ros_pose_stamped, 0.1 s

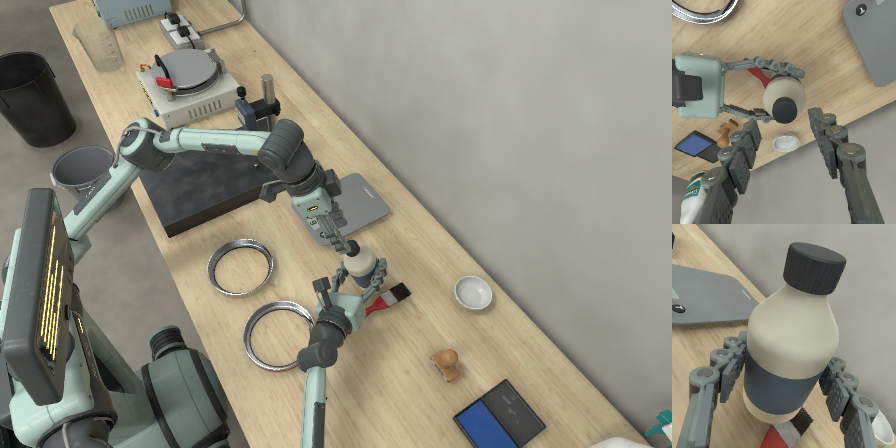R 666 -106 1005, 81 55 -20, 59 -73 34, 64. L 615 -84 1138, 32 -19 -93, 45 89 -2, 52. Camera 344 -497 1823, 32 51 -80, 85 -53 0
right_pose: {position: {x: 0.6662, y: -0.1058, z: 1.0050}, orientation: {x: -0.687, y: -0.357, z: -0.628, w: 0.076}}
right_gripper: {position: 0.0637}
left_pose: {position: {x: 0.6148, y: -0.0839, z: 1.1378}, orientation: {x: 0.225, y: 0.956, z: -0.055, w: 0.182}}
left_gripper: {position: 0.0518}

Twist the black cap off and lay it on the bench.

right_pose: {position: {x: 0.6662, y: -0.1058, z: 1.0053}, orientation: {x: -0.687, y: -0.357, z: -0.628, w: 0.075}}
right_gripper: {position: 0.0500}
left_pose: {position: {x: 0.6149, y: -0.0839, z: 1.1378}, orientation: {x: 0.225, y: 0.955, z: -0.056, w: 0.184}}
